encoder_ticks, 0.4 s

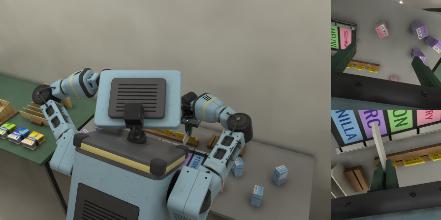R joints 132 15 -101 86 -78 83 -111, 531 -35 105, 0 0 -100, -1 100 0, 3. L joints 154 62 -85 130 125 -105 74, 326 261 273, 0 0 -100, -1 100 0, 110. Torso joints 370. Base. Camera -495 -457 1104, 70 38 -61, 44 -90 -5
3544,2219,902,3027,1157,2997,784,3,3798,2759,1077,3531,3475,852,2889,110,370,0,0,2048

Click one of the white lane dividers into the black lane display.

3551,2091,916,3058,1166,2976,941,0,3798,2759,1077,3532,3475,852,2889,110,370,0,0,2048
